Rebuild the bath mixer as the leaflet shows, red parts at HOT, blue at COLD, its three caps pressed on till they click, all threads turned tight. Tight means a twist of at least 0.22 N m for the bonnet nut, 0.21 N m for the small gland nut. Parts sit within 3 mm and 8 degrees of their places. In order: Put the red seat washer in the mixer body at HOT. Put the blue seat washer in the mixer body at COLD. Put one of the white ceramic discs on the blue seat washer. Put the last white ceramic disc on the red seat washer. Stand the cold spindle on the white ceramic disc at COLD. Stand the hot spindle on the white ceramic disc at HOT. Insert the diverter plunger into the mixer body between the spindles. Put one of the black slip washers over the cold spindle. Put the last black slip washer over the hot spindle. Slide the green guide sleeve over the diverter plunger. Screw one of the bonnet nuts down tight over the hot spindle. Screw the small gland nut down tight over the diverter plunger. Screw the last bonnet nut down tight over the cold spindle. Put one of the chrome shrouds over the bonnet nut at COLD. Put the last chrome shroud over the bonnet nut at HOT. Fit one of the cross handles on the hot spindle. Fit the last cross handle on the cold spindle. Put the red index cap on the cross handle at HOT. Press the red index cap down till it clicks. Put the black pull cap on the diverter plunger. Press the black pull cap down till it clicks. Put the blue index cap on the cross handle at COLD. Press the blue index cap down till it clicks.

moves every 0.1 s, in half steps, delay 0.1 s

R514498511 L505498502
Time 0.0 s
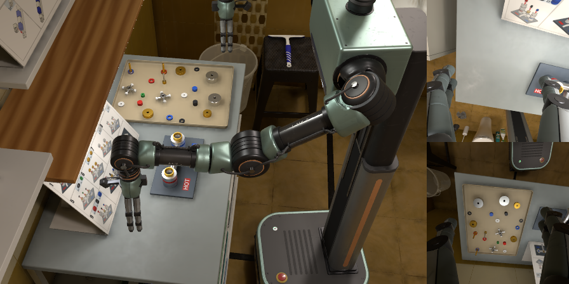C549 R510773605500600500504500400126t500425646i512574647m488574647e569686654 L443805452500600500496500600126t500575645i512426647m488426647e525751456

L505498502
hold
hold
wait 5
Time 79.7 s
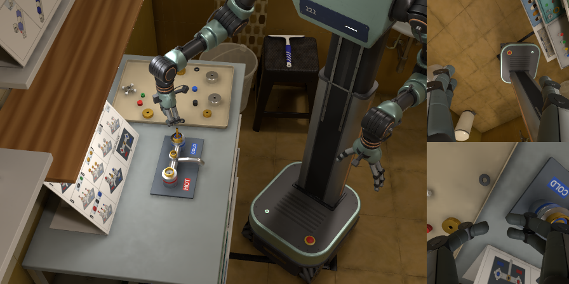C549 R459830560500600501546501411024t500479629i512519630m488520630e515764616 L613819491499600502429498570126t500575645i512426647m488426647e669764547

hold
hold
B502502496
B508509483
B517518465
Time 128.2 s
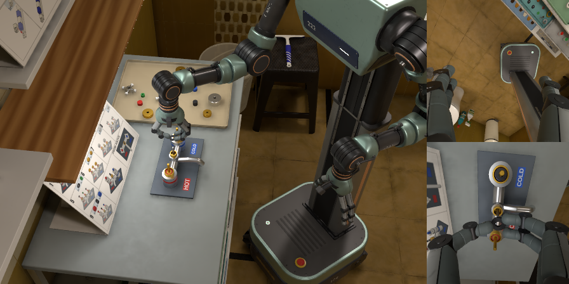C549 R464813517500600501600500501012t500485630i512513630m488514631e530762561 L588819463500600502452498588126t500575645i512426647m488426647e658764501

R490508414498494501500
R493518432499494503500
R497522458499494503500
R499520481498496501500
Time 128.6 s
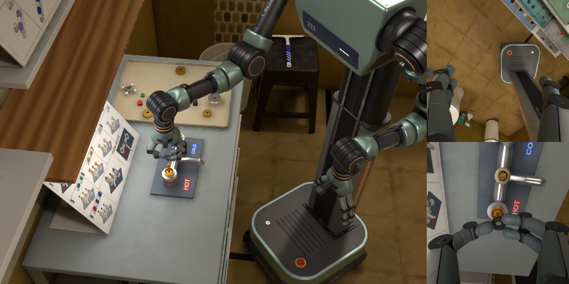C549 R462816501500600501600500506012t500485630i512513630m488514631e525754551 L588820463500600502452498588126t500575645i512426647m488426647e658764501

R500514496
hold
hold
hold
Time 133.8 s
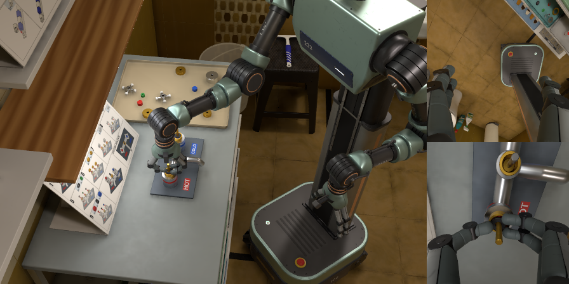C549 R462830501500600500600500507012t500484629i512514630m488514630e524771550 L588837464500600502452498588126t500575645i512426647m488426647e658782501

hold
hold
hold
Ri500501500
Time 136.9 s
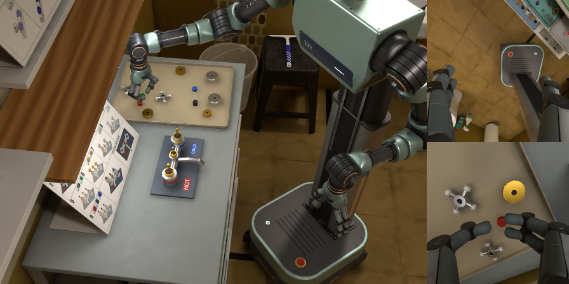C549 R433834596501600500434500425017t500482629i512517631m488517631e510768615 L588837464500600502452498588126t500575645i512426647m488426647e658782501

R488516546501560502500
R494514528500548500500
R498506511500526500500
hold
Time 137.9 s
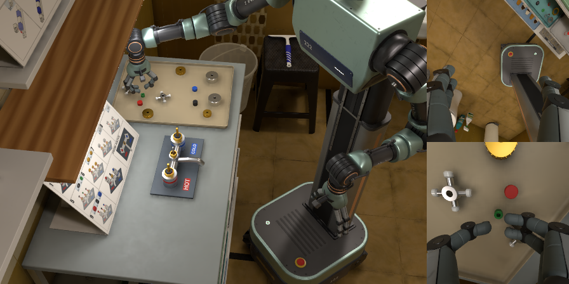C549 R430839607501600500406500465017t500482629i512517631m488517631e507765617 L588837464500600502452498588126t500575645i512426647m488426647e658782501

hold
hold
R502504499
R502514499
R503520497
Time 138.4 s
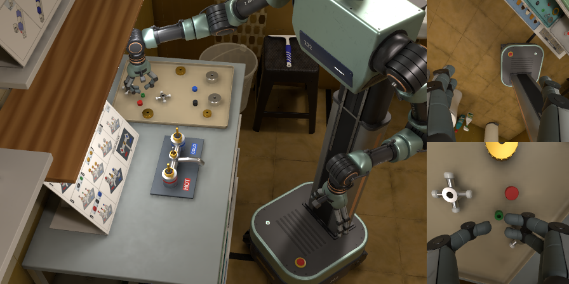C549 R430840607501600500406500465017t500482629i512517631m488517631e507765617 L588837464500600502452498588126t500575645i512426647m488426647e658782501

R503524497
R504522499501502502500
R504516499
R503508501
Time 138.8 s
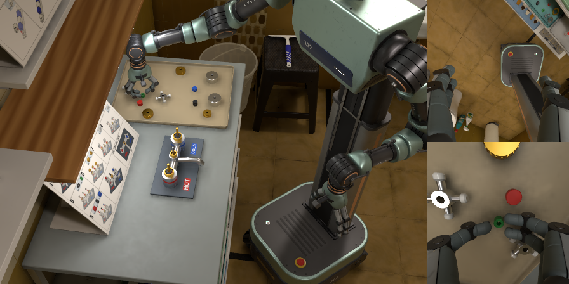C549 R430846606500600500406500466017t500482629i512517631m488517631e507766613 L588837464500600502452498588126t500575645i512426647m488426647e658782501

R502502499
R502500499
hold
hold
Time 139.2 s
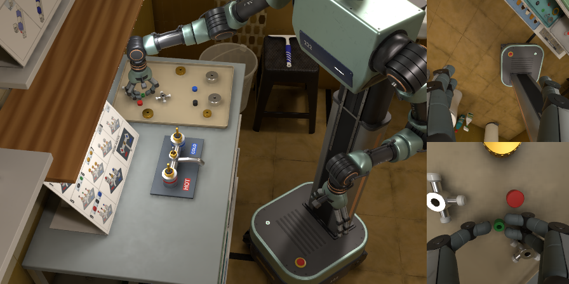C549 R430847606500600500406500466017t500482629i512517631m488517631e506766613 L588837464500600502452498588126t500575645i512426647m488426647e658782501

hold
Rt500505500i500495500m500495500
hold
Ri500495500m500495500
Rt500503500i500495500m500494500
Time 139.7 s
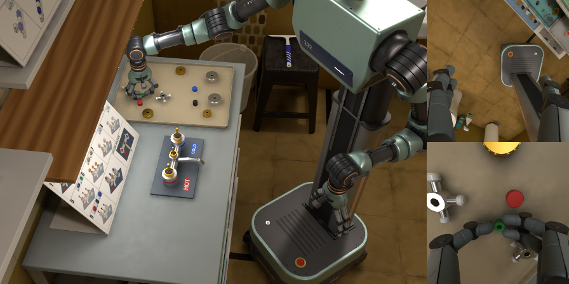C549 R430847606500600500406500466010t500486629i512513631m488513631e506766613 L588837464500600502452498588126t500575645i512426647m488426647e658782501

Rt500503500i500495500m500494500
Rt500498500i500494500m500499500
Rt500500499i500499499m500499499
Rt500503497i500498497m500497497
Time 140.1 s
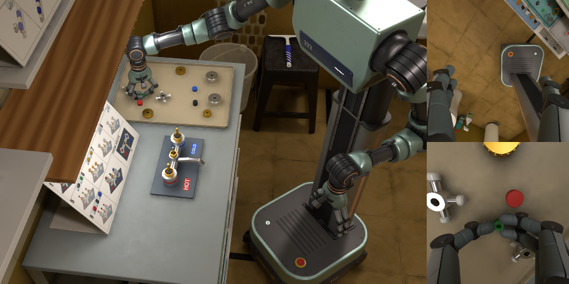C549 R430847606500600500406500466006t500486630i512509632m488510632e506766613 L588837464500600502452498588126t500575645i512426647m488426647e658782501

Ri500500498m500498498
Rt500503499i500499499m500498499
hold
Ri500498499
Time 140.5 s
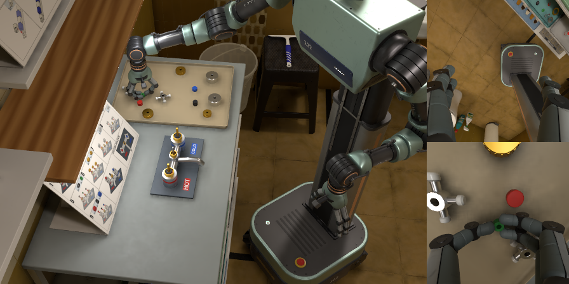C549 R430847606500600500406500466006t500487629i512510631m488510631e506766613 L588837464500600502452498588126t500575645i512426647m488426647e658782501

hold
R503494501m500497499
R503486501
R505474491i500497499
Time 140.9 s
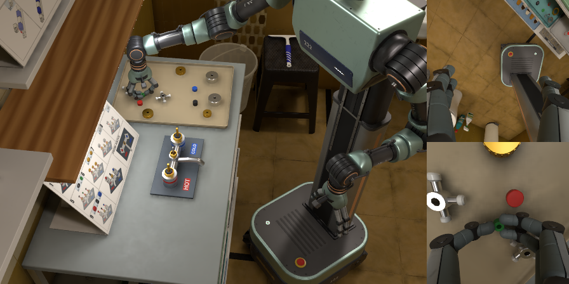C549 R430847607500600500406500466005t500487629i512510631m488510631e506766613 L588837464500600502452498588126t500575645i512426647m488426647e658782501

R512462476
R521456455500498500500t500503499
R532454429500494500500m500497498
R540458411500492500500
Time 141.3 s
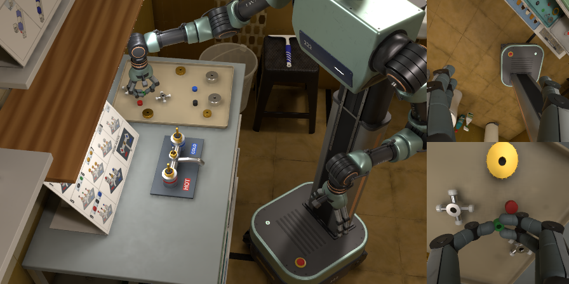C549 R433839600500600500406500465005t500487629i512510631m488509631e509767616 L588837464500600502452498588126t500575645i512426647m488426647e658782501

R541460402500488500500
R539464403500486500500
R540466405500486500500
R542466404500488500500
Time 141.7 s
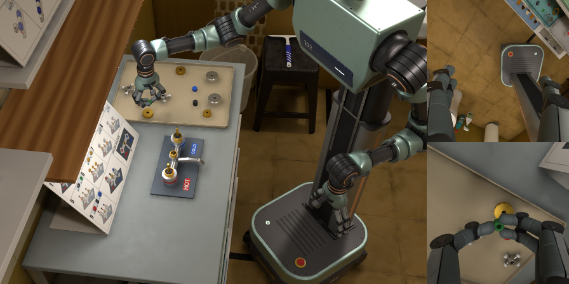C549 R442830576499600500411499455005t500487629i512510631m488509631e515774609 L588837464500600502452498588126t500575645i512426647m488426647e658782501

R541468407499488498500
R542468404499486498500
R540470405500486500500
R541472402500486500500
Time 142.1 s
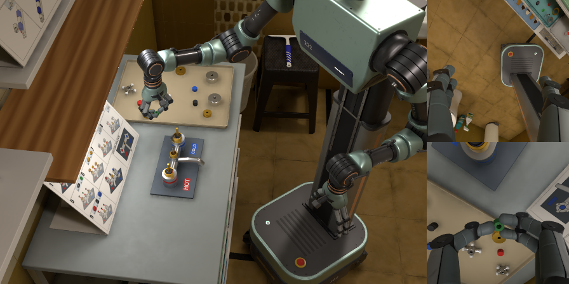C549 R451823555499600500415500447005t500487629i512510631m488509631e519780594 L588837464500600502452498588126t500575645i512426647m488426647e658782501

R542474404500486500500
R542476404500486500500
R541480402500486500500
R538486410500488500500
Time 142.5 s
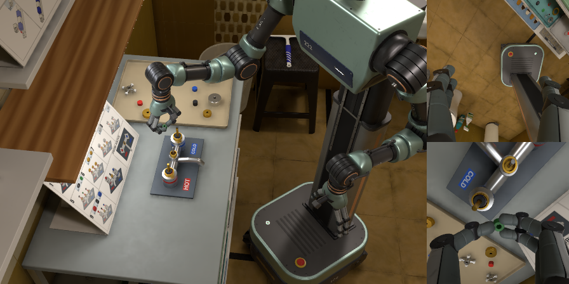C549 R459819537499600500421500439005t500487629i512510631m488509631e523781580 L588837464500600502452498588126t500575645i512426647m488426647e658782501

R534494422500488500500
R527502442500488500500
R517510466500490500500
R509512484498492501500
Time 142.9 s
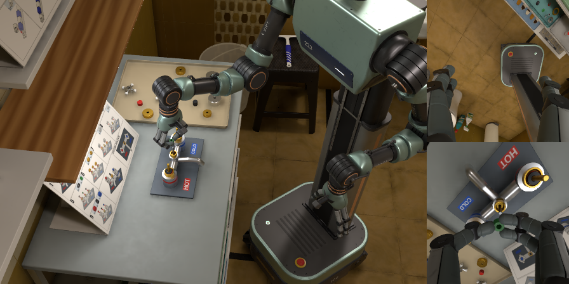C549 R465819521500600501427500432005t500487629i512510631m488509631e530780563 L588837463500600502452498588126t500575645i512426647m488426647e658782501

R503506497
R503502501
hold
hold
hold
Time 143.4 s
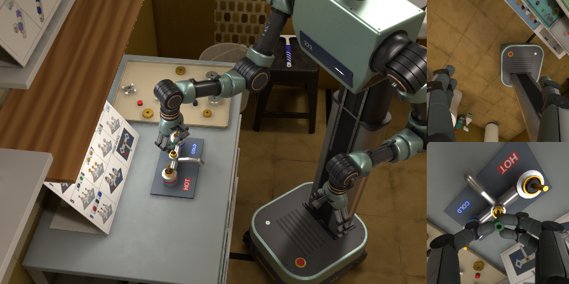C549 R465820520499600500428499430005t500487629i512510631m488509631e530780563 L588837464500600502452498588126t500575645i512426647m488426647e658782501

hold
R500500504
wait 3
R501500502
R501504502
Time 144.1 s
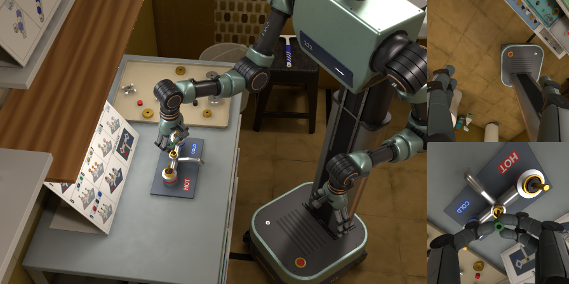C549 R465820520499600500428499430005t500487629i512510631m488509631e530780563 L588837464500600502452498588126t500575645i512426647m488426647e658782501

R501506502
R501508502
R501506502
R501504502
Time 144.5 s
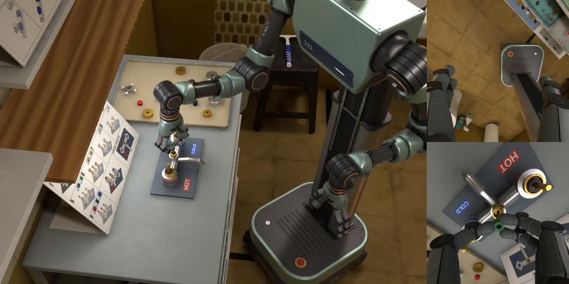C549 R465822520499600500428499430005t500487629i512510631m488509631e530780563 L588837464500600502452498588126t500575645i512426647m488426647e658782501

hold
hold
hold
R503504501
R503512501
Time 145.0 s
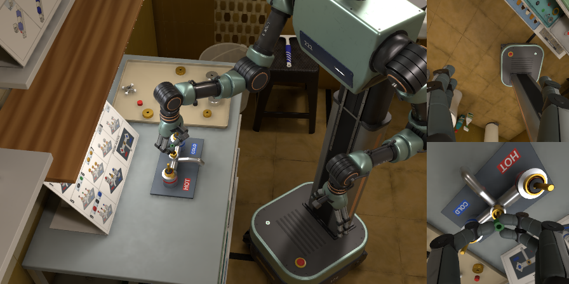C549 R465823520499600500428499430005t500487629i512510631m488509631e530781563 L588837464500600502452498588126t500575645i512426647m488426647e658782501

R503520501
R501522502
R501522502
R501518502
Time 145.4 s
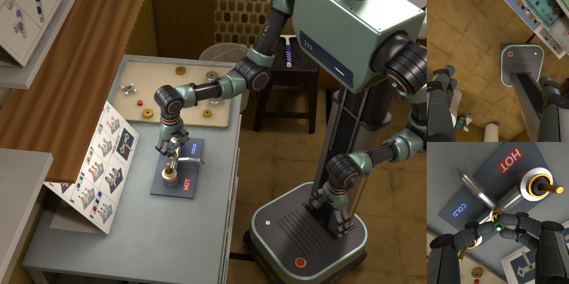C549 R465827520499600500428499430005t500487629i512510631m488509631e531781564 L588837464500600502452498588126t500575645i512426647m488426647e658782501

R501510502
R500504500500500500500
R501502502
hold
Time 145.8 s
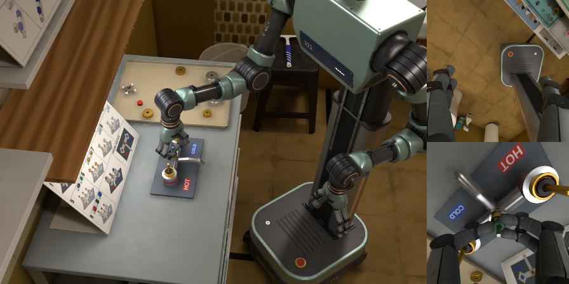C549 R465830520499600500428499430005t500487629i512510631m488509631e531781564 L588837464500600502452498588126t500575645i512426647m488426647e658782501

hold
hold
Rt500501500i500498499m500498499
Rt500499500i500499500m500499500
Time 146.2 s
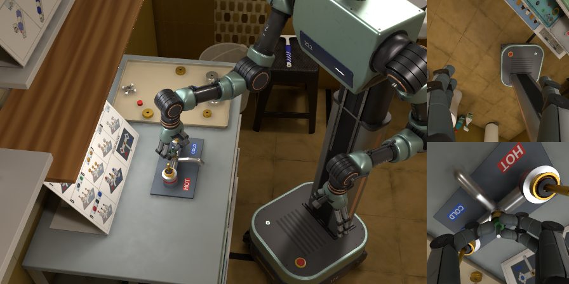C549 R465830520499600500428500430005t500487629i512510631m488509631e531781564 L588837463500600502452498588126t500575645i512426647m488426647e658782501

Rt500498500i500502500m500502500
Rt500497500i500503500m500503500
Rt500497500i500505500m500505500
Rt500496500i500506500m500506500
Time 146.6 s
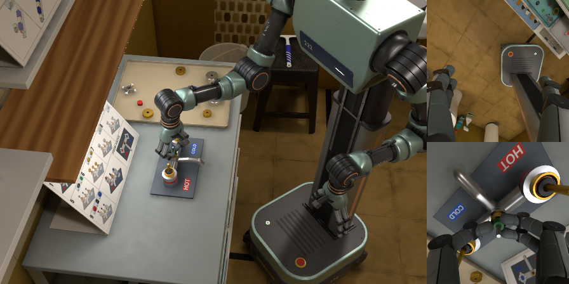C549 R465830520499600500428500430010t500485629i512512631m488511631e531781564 L588837464500600502452498588126t500575645i512426647m488426647e658782501

Rt500498500
hold
Ri500501500
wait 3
R502482499
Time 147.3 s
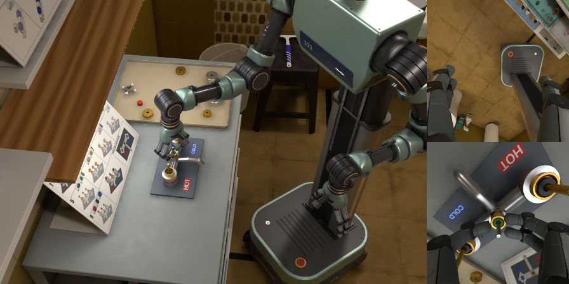C549 R465830520499600500428500430017t500482629i512517631m488517631e531781564 L588837464500600502452498588126t500575645i512426647m488426647e658782501

R502468499
R501464502
R501468502
R501478502
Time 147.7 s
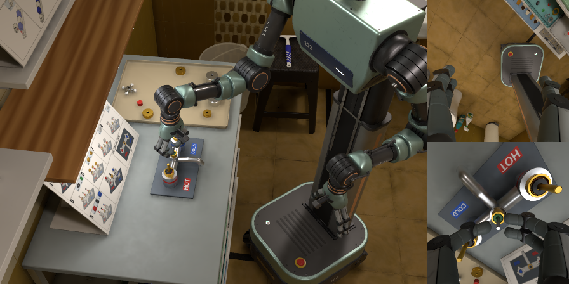C549 R465824520499600500428499430017t500482629i512517631m488517631e530781564 L588837464500600502452498588126t500575645i512426647m488426647e658782501

hold
hold
hold
Rt500498503i500502502m500502502
Rt500486512i500514511m500514511
